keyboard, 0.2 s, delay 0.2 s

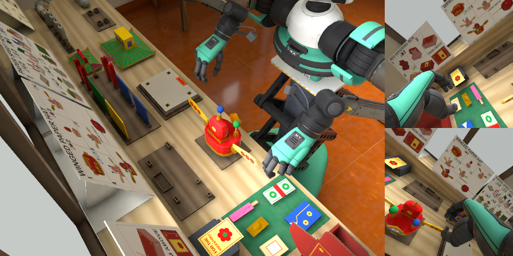R 16 794 845, -5 100 -3, -81 -6 -58, 30, tips 15 24 124, 24 69 125, 7 69 125, -10 40 66, -21 39 59. L 188 795 482, -4 100 -3, 81 5 58, 37, tips 15 -21 125, 24 -73 126, 6 -72 125, -9 -40 66, -21 -39 59. Base. Camera 1057, -4 79 62, 100 5 0

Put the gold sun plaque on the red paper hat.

esc
